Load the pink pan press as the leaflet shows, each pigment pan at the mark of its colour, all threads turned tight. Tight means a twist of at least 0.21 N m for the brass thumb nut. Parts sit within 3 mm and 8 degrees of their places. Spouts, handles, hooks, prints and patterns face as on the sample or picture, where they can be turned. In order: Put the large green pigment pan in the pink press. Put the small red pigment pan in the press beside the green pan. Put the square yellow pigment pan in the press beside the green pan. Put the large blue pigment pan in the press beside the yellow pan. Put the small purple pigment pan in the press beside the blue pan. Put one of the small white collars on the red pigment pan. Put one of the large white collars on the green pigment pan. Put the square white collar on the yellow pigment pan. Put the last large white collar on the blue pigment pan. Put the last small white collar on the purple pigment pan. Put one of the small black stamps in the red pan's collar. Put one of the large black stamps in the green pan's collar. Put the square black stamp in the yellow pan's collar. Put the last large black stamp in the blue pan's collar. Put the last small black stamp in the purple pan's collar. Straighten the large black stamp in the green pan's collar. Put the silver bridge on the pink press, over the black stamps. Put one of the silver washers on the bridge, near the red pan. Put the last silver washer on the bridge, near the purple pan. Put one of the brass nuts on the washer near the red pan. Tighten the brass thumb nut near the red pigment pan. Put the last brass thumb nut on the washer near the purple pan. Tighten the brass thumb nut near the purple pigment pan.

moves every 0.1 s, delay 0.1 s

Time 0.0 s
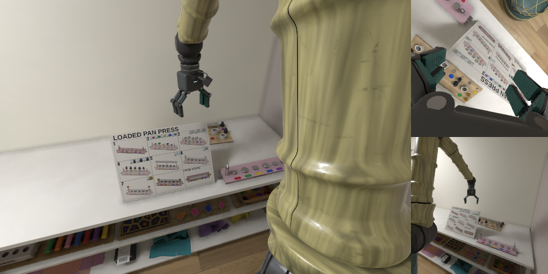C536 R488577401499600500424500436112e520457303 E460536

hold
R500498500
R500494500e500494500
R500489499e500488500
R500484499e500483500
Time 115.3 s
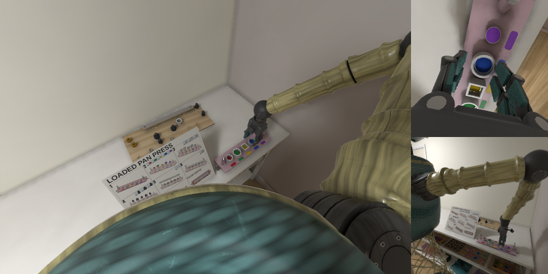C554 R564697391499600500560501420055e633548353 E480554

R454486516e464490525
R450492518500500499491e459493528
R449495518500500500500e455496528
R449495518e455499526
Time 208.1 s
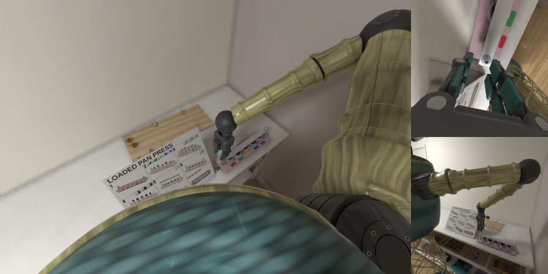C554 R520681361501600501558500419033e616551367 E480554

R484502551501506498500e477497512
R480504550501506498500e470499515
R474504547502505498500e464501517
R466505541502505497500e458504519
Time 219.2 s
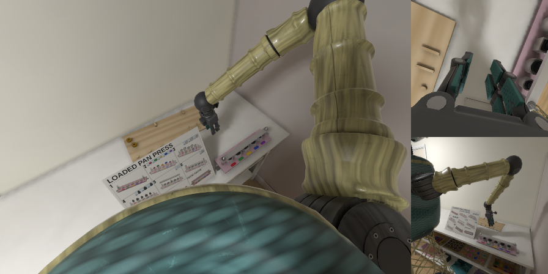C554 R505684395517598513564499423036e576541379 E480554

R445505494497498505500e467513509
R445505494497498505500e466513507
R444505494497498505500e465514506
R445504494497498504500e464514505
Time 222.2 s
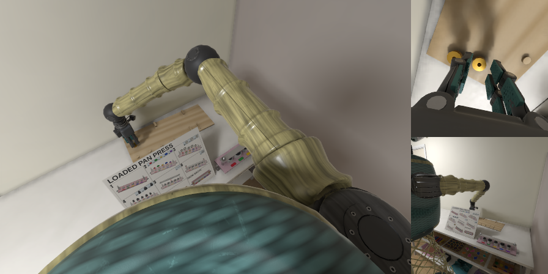C554 R397699384500600500575500434036e499578374 E480554

hold
R500504500
R500509500
R500513500
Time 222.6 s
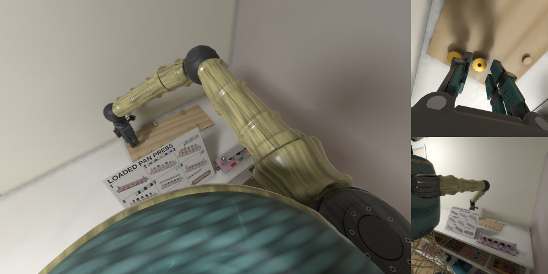C554 R397701384500600500575500434036e498579374 E480554

R500514500
R500510500
R500506500
R501503500
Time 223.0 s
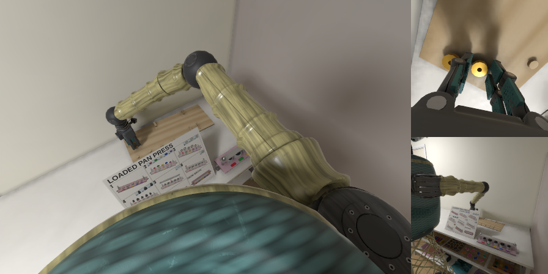C554 R397706384500600500575500434036e497582373 E480554

hold
hold
R500500500500500500484
hold
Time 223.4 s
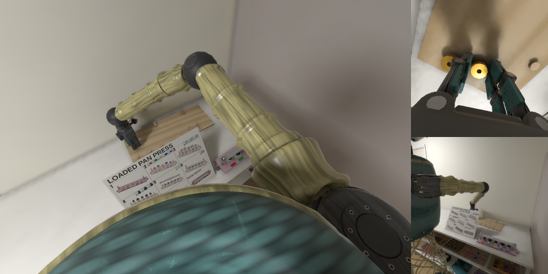C554 R397706384500600500575500434036e497582373 E480554

hold
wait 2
R500499499
R500499499500500500490
hold
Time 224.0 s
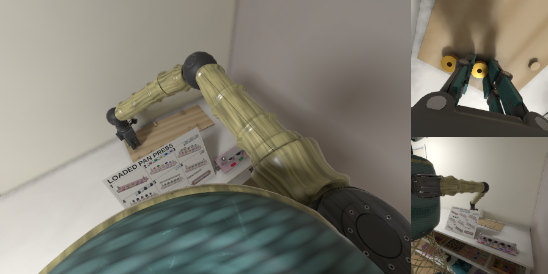C554 R397706384500600500575500434025e497582373 E480554

R500500500
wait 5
R499499499
hold
hold
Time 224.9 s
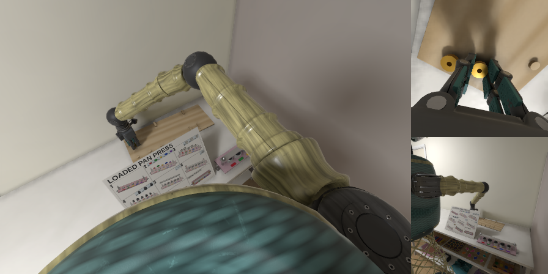C554 R397706384500600500575500434025e497582373 E480554

hold
R507492501e508494504
R516485502500499500500e518487509
R531482504500498500500e530480513
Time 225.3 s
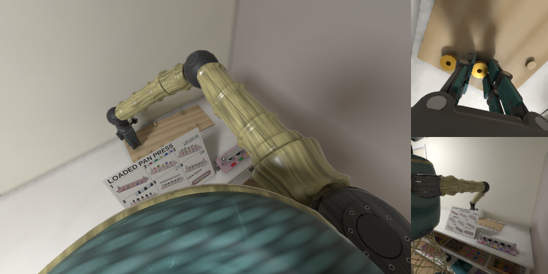C554 R401702384500600500576500435025e501578375 E480554

R545485504e540478516
R551487508500498500500e545479515
R554495506e545485513
R554494507499498500500e547483511
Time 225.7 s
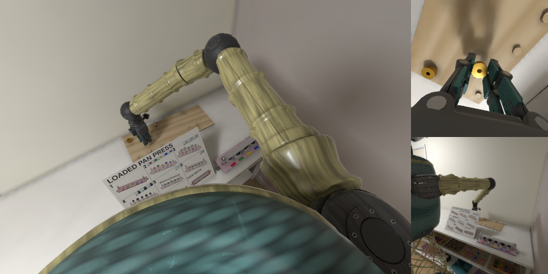C554 R422698387500600501577501437025e520570381 E480554

R554494506499498499500e545483508
R555495506500498499500e546486507
R555494505500498499500e547486505
R555494506499498500500e548487503
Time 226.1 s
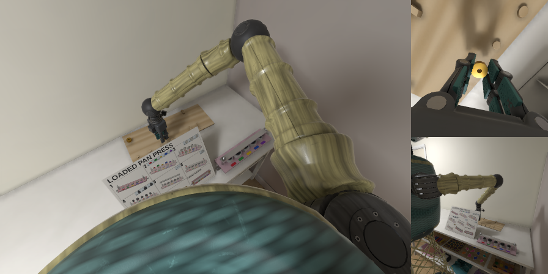C554 R446696390500600501579501439025e540563384 E480554

R554496504499498500500e547490501
R553494505500498499500e546488499
R554493504500498499500e547486496
R555493503500498499500e548488494
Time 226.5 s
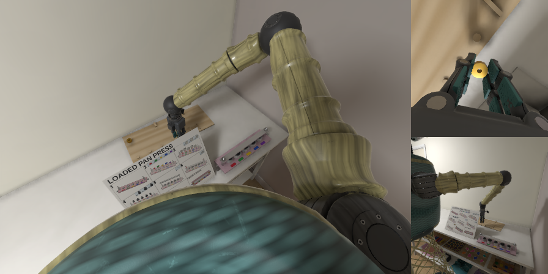C554 R470694392500600500581500442025e562558384 E480554

R553492502500498500500e550488492
R553491500500498500500e549488490
R553490496499498499500e548489488
R550487488500498499500e547487485
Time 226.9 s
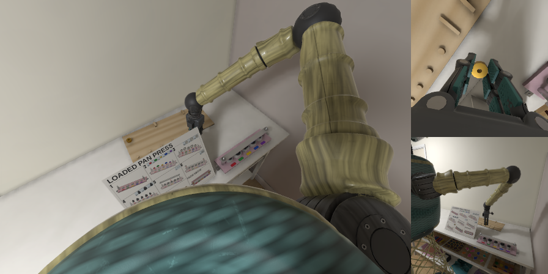C554 R494690392499600500583501444025e584552380 E480554

R546486478500498499500e546486483
R540486468500498499500e541487483
R534486461500498499500e538489483
R529488455499498500500e533492483
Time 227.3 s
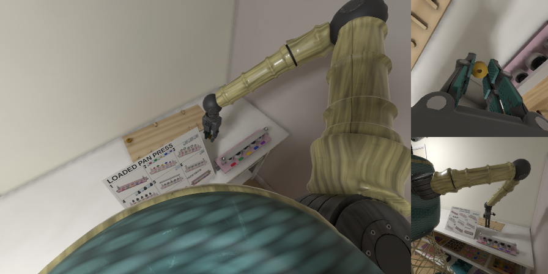C554 R512684379500600501585501447025e603547372 E480554

R525490452499498500500e529493484
R523494453500498499500e526499486
R521499456500498499500e521503489
R514506469e511506495
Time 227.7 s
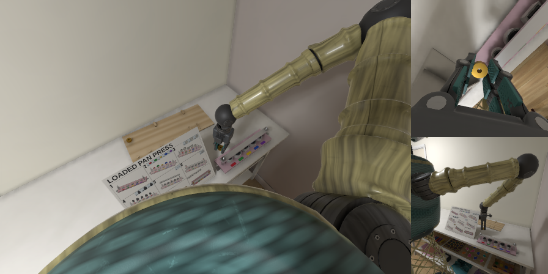C554 R523681359500600501586501449025e615546366 E480554

R507511482499499500500e503508500
R502509493e500507501
Re501503500
hold
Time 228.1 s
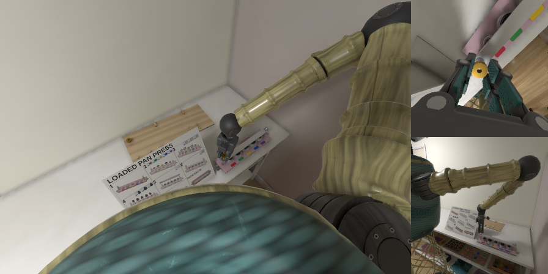C554 R525684354500600500587500450025e617549365 E480554

hold
hold
R499501500
R499502500
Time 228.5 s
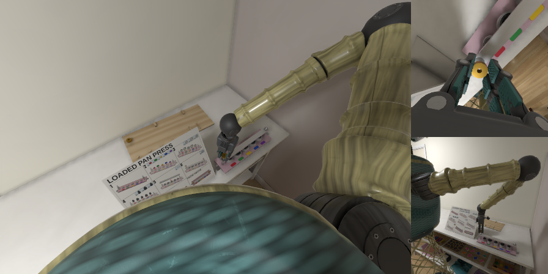C554 R525685355500600500587500450025e617549365 E480554

R500503499
R500504499
R500504500
R500505499
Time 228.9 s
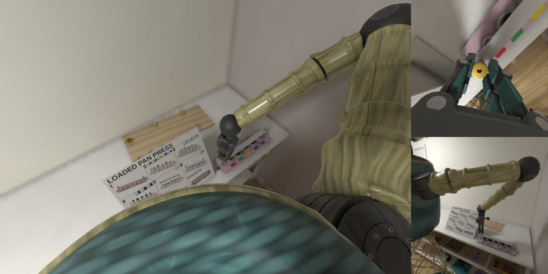C554 R525686355500600500587500450025e616550366 E480554

R500505499
R499504499
R499504499
R500503499
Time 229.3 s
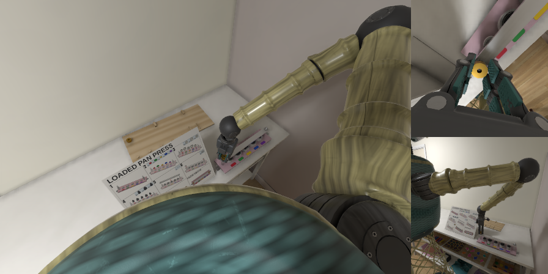C554 R525688355500600500587500450025e615551367 E480554

R500502499
hold
hold
R500502499500522500500e507510498
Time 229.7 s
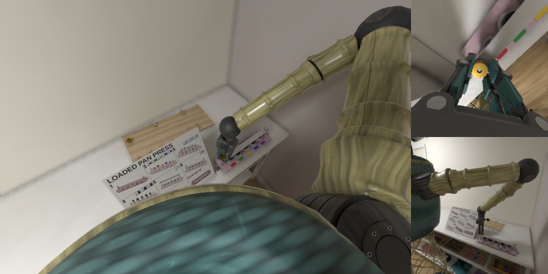C554 R525689355500600500587500450025e615551367 E480554

R499502500500544500500e516520495
R500502500499552500500
R500502500499553501500e515521493
R499502500500554501500
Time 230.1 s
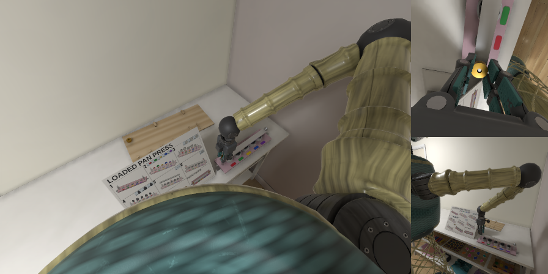C554 R525689355500600500532500405025e621559365 E480554

R500502500500550500510e513519494
R500502500500531500509
hold
hold
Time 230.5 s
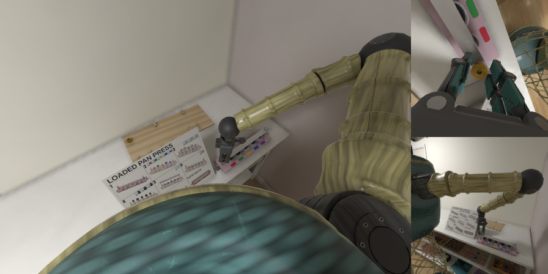C554 R525689355501600500486500401034e624564363 E480554

R497500499
R488500498
R482501498
R495501497
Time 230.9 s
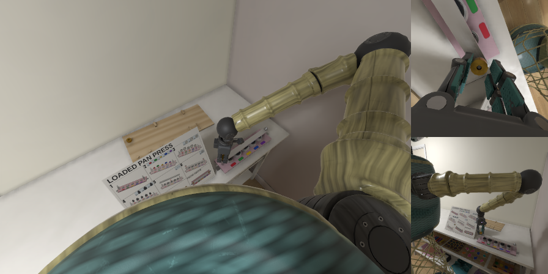C554 R521690354501600500486500401035e619564366 E480554

R514500495
R524500493
R525499494
R517499500499501500500
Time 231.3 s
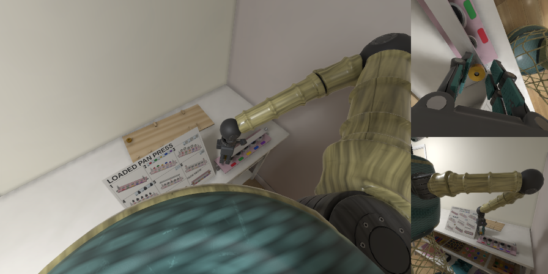C554 R528690353500600501486501401035e627564361 E480554

R505499507e508501494
R490499508
R480500506
R475500506
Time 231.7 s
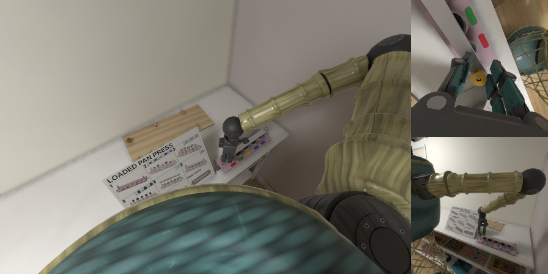C554 R526690356500600499485500401035e625564363 E480554

R475500505
R484500498
R494499493
R509499491e511504493
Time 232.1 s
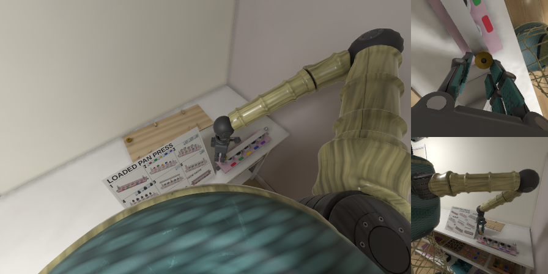C554 R520690355501600500485500401035e618563367 E480554

R520500493e525505485
R525500493
R524500494
R516499500
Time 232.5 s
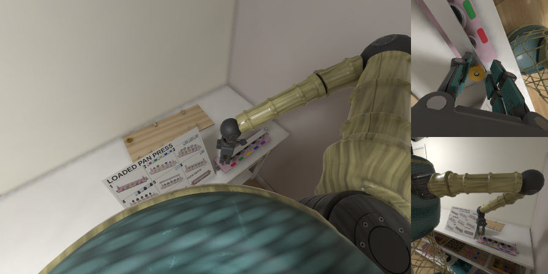C554 R529690353500600500485500401035e628565360 E480554

R505499507
R491500508
R480501506
R474500507
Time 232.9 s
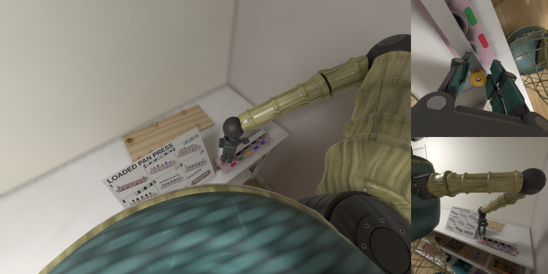C554 R526690355500600499485500401035e625564363 E480554

R474500505e476502516
R483500498e487504509
R495499493e498502502
R509499491
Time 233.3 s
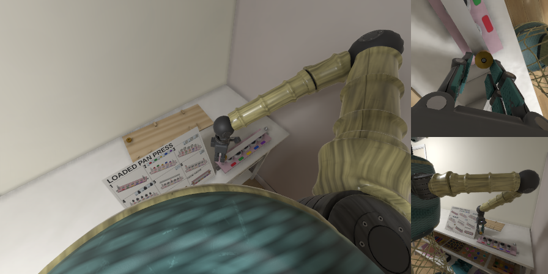C554 R520690355501600500485500401034e619564367 E480554

R519500493
R525500493
R525500494
R516499501
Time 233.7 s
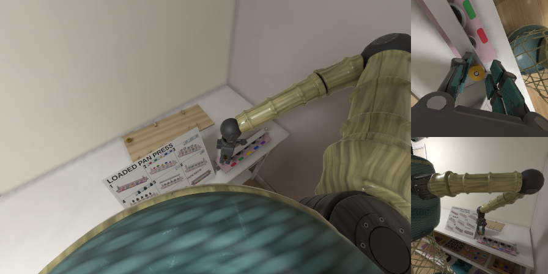C554 R529690353500600501485500401035e628564360 E480554

R505499507
R490500508
R479500506e479501515
R475500506
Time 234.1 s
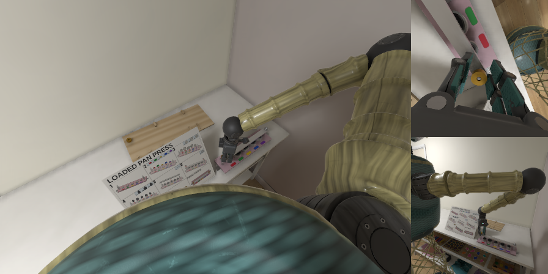C554 R526690355500600499485499401036e625564363 E480554

R475500505
R484500499
R494500493
R509499491
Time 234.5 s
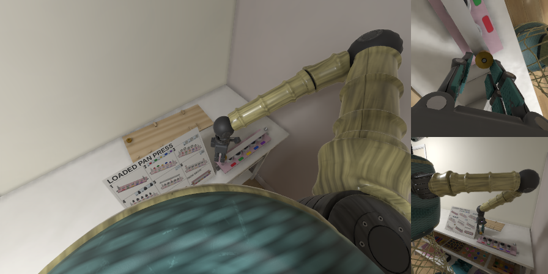C554 R520690355501600500485500401034e618564367 E480554

R520499493
R525500493e528502482
R524500494e526503482
R516500501e519502487
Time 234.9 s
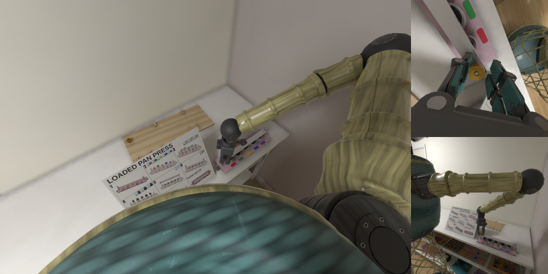C554 R529690353500600500485500401035e628564360 E480554

R505499507e505499496
R491500508
R479500506
R474500506
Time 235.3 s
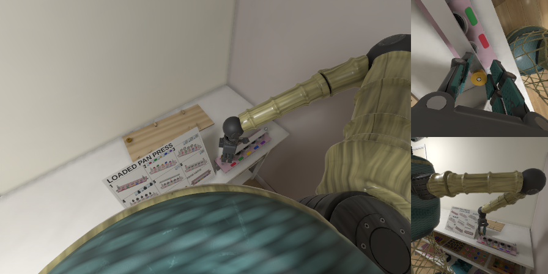C554 R526690355500600499485499401036e625564363 E480554

R475499505
R483499499
R494499493
R509500491e513504493
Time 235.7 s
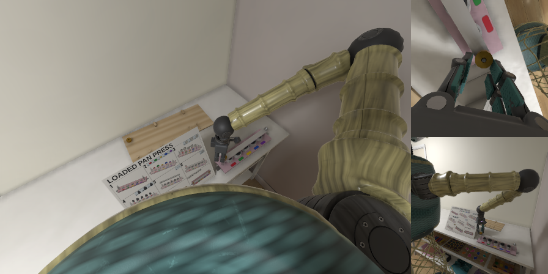C554 R520690355501600500485500401035e618563367 E480554

R520500493
R525500493
R524499494
R516499500
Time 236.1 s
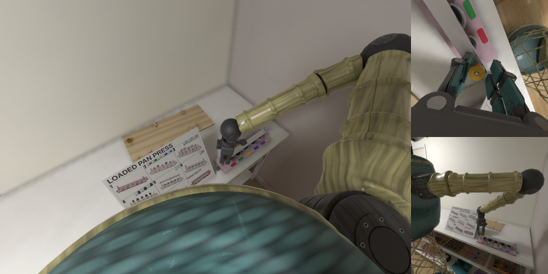C554 R528690353500600500485500401035e628564360 E480554

R505499507
R490500509
R479500507e479500515
R475500506e476503516
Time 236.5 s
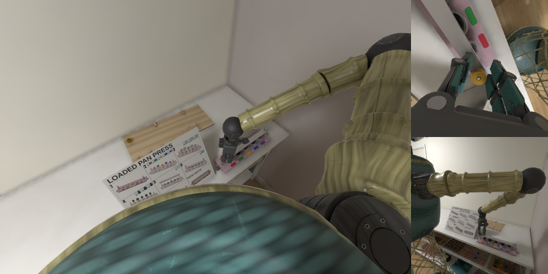C554 R526690356500600499485500401036e625564363 E480554

R476500505
R484500504
hold
hold
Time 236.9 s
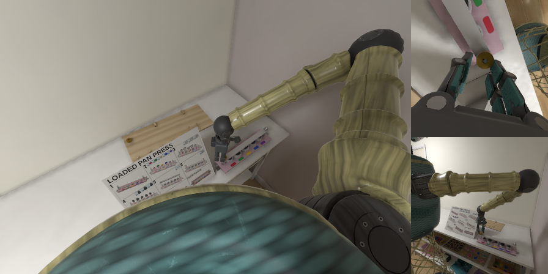C554 R520690357501600499485499401035e618564367 E480554

hold
R499499496
R500499491
R509500491
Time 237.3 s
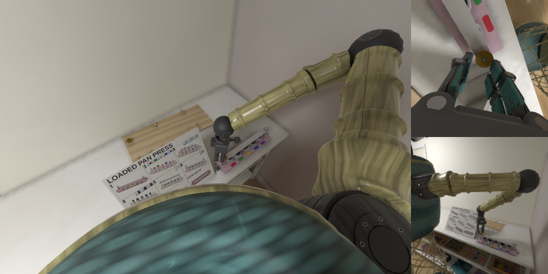C554 R520690355500600500485500401034e618564367 E480554

R519500493
R525500493
R525500495
R516500501e519502487
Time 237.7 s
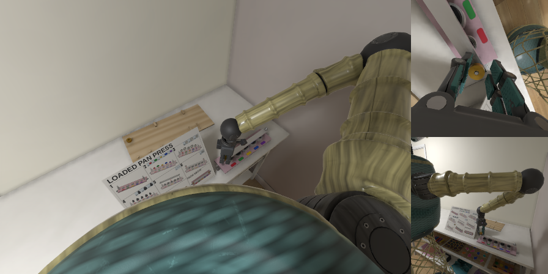C554 R528690353500600500485500401035e627564361 E480554

R505499507
R490499508
R479500506
R475500506
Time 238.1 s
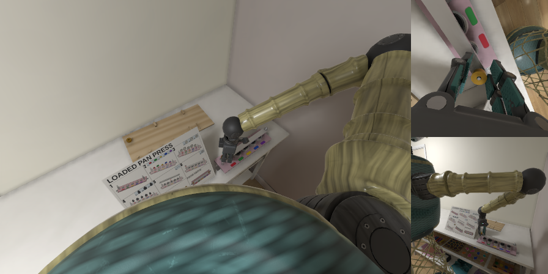C554 R526690355500600499485499401036e625563363 E480554

R475500505
R483500499
R494500493
R509500491e513504493
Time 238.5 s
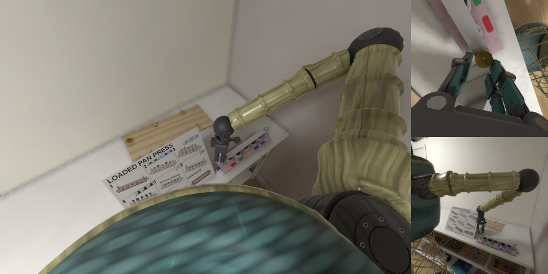C554 R520690355501600500485500401034e617563367 E480554

R520499493e525504485
R526499493
R525500494
R516500501
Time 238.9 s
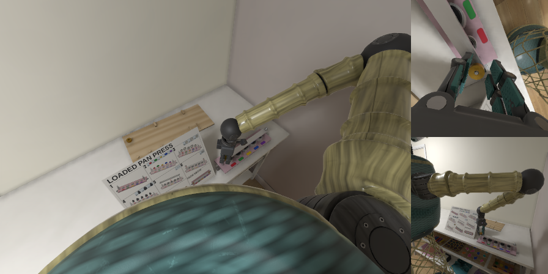C554 R528690353499600501485500401035e628564360 E480554

R505500507
R490500509
R479500506
R474499506e475500517
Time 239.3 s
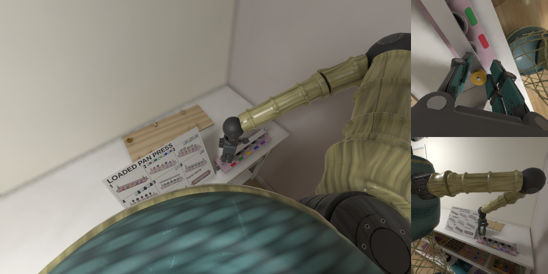C554 R526690356500600499485499401035e624563363 E480554

R475499505e476501515
R483500498501500501500e485503509
R494500492
R508500491
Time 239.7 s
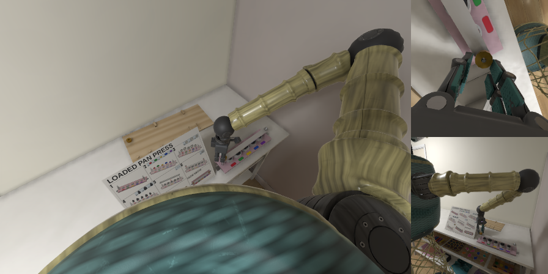C554 R520690354500600500486500401034e618563367 E480554

R519499494
R525499493
R525500495
R517500501
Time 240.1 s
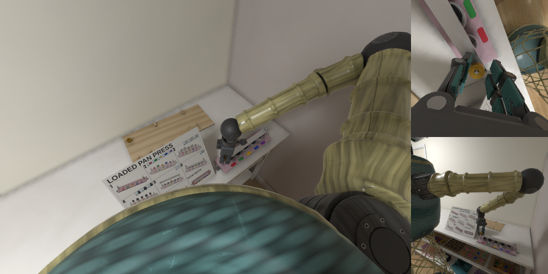C554 R528690353499600501486500401035e628563361 E480554

R506500507e505500496
R490500508e490502507
R479500506
R474500506
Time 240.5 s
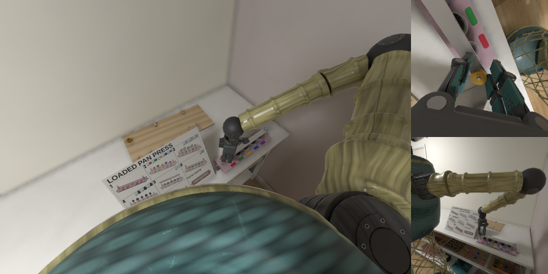C554 R526690356500600499486499401035e625564363 E480554

R476500505
R493500500
R511500495
R513499494
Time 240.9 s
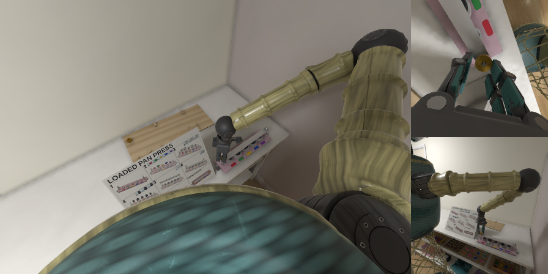C554 R524690355500600500486500401034e622563364 E480554

R505499496
R499500499
hold
hold
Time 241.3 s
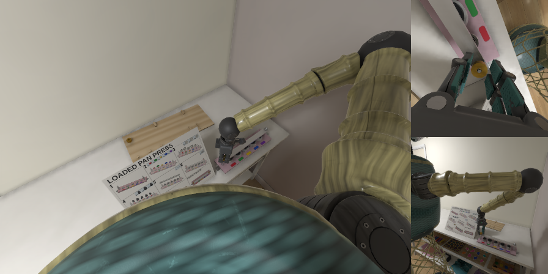C554 R525690354500600500485500401034e624563363 E480554

hold
R501500500
R501500500
hold
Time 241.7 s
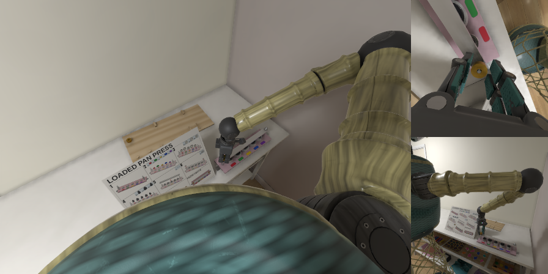C554 R525690355500600500485500401034e624563363 E480554

hold
R500500499500500500466
R499500500
hold
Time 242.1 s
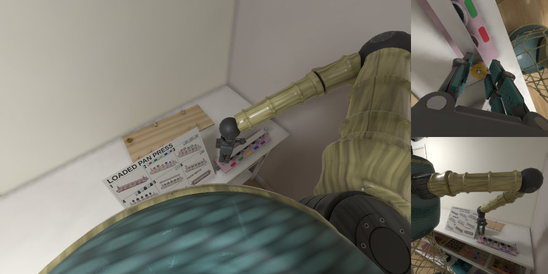C554 R525690355500600500485500401027e623563363 E480554

hold
R499500499500509500500
R499500499500525500500e508511496
R500499500500536500500
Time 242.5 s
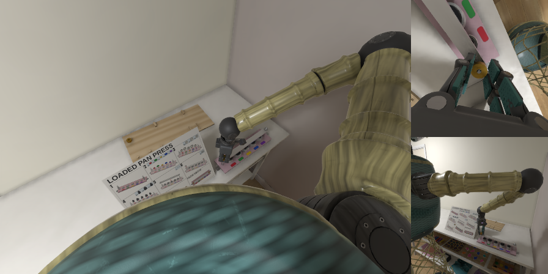C554 R525690354500600500469500405027e625565363 E480554

R501500500500540500500
R501500499500540500500
R500500499500540500500e508512495
R500500499500535500500
